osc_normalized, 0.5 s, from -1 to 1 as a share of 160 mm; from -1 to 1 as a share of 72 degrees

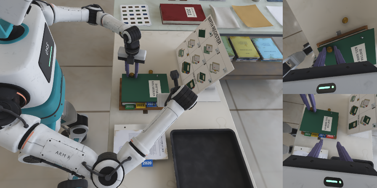R 569 -113 961, 7 49 -87, 99 -14 0, 60. L 454 143 870, 0 0 -100, 94 -34 0, 33. Base. Camera 346 -534 1656, 14 56 -81, 98 -18 5

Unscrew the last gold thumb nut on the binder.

[0.000, 0.000, 0.000, 0.000, 0.000, 0.000, 0.06, 0.002, 0.008, -0.003, 0.003, 0.000, -0.810, 0.48, 0.000, 0.000, 0.000]
